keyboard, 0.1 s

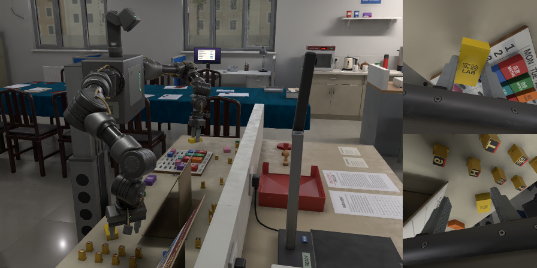R -242 607 1010, -19 89 41, -90 1 -43, 65. L -36 598 1988, -10 99 -6, 52 0 -85, 37. Base. Camera 678, 0 28 96, 100 0 0

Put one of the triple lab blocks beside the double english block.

R> d18 f1 s13 k3 e2 l1 L> a12 s12 e7 x9
